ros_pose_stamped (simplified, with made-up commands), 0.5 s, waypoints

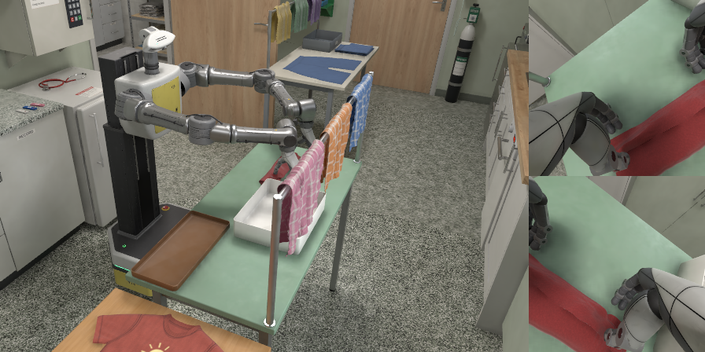R 736 -77 851, -53 3 -85, 85 2 -53, 40, tips 14 22 134, 25 79 135, 7 79 135, -11 79 131. L 734 129 851, -53 -3 -85, -85 1 53, 40, tips 14 -23 134, 24 -78 135, 6 -79 135, -11 -79 131. Base. Camera 1291 -1656 1847, -32 80 -51, 92 39 4
right_pose: {position: {x: 0.7360, y: -0.0774, z: 0.8507}, orientation: {x: -0.676, y: -0.684, z: 0.183, w: 0.206}}
right_gripper: {position: 0.0403}
right_thumb: {thumb_x: 0.0139, thumb_y: 0.0222, thumb_z: 0.1338}
right_index: {index_x: 0.0247, index_y: 0.0785, index_z: 0.1350}
right_middle: {middle_x: 0.0066, middle_y: 0.0788, middle_z: 0.1351}
right_ring: {ring_x: -0.0114, ring_y: 0.0791, ring_z: 0.1311}
left_pose: {position: {x: 0.7339, y: 0.1287, z: 0.8512}, orientation: {x: 0.678, y: -0.681, z: -0.182, w: 0.207}}
left_gripper: {position: 0.0398}
left_thumb: {thumb_x: 0.0140, thumb_y: -0.0227, thumb_z: 0.1342}
left_index: {index_x: 0.0245, index_y: -0.0785, index_z: 0.1352}
left_middle: {middle_x: 0.0064, middle_y: -0.0790, middle_z: 0.1353}
left_ring: {ring_x: -0.0114, ring_y: -0.0790, ring_z: 0.1313}
base: {forward: 0.0000, left: 0.0000, turn_left: 0.000}

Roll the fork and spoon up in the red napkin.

right_pose: {position: {x: 0.7390, y: -0.0776, z: 0.8516}, orientation: {x: -0.676, y: -0.684, z: 0.183, w: 0.206}}
right_gripper: {position: 0.0405}
right_thumb: {thumb_x: 0.0143, thumb_y: 0.0223, thumb_z: 0.1339}
right_index: {index_x: 0.0248, index_y: 0.0784, index_z: 0.1349}
right_middle: {middle_x: 0.0067, middle_y: 0.0790, middle_z: 0.1351}
right_ring: {ring_x: -0.0114, ring_y: 0.0793, ring_z: 0.1310}
left_pose: {position: {x: 0.7371, y: 0.1287, z: 0.8527}, orientation: {x: 0.678, y: -0.682, z: -0.182, w: 0.207}}
left_gripper: {position: 0.0403}
left_thumb: {thumb_x: 0.0141, thumb_y: -0.0226, thumb_z: 0.1342}
left_index: {index_x: 0.0243, index_y: -0.0789, index_z: 0.1353}
left_middle: {middle_x: 0.0063, middle_y: -0.0789, middle_z: 0.1353}
left_ring: {ring_x: -0.0115, ring_y: -0.0796, ring_z: 0.1309}
